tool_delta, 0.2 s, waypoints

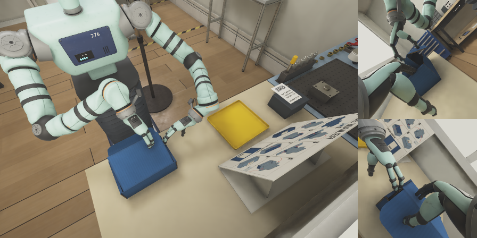R -143 558 315, 4 100 -4, 63 -6 -77, 55, tips 13 5 104, 18 73 105, 3 72 105. L -43 624 353, -34 90 -27, 72 43 54, 81, tips 13 11 103, 18 -93 102, 3 -95 103. Base. Camera 1463, -3 81 58, 100 4 0

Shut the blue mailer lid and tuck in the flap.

R499505482500500499501t500500500i500500500m500501500 L500503507499501500496t500500501i500507503m500509503 B500500500
